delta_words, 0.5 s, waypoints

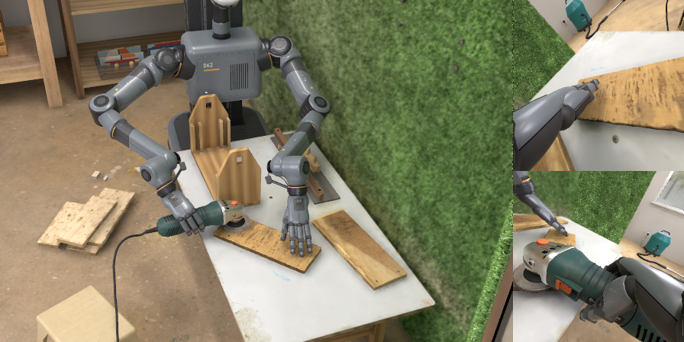R -177 1359 1555, 32 95 5, 50 -12 -86, 37, tips 25 13 126, 26 73 124, 6 60 124, -14 57 119. L 136 1392 1561, -2 99 13, -13 -13 98, 28, tips 58 -103 74, 33 -143 96, 6 -153 102, -22 -145 97. Base. Camera 1711, 1 59 81, 100 -1 0

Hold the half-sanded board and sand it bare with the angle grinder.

R right 7 up 1 away 4 tipaway 0 close 15t499524498i500482496m500490496r500497499 L right 1 down 16 away 8 tipaway 5 tipleft 1 close 15t500499500i500500500m500521517r500500500 B500500500
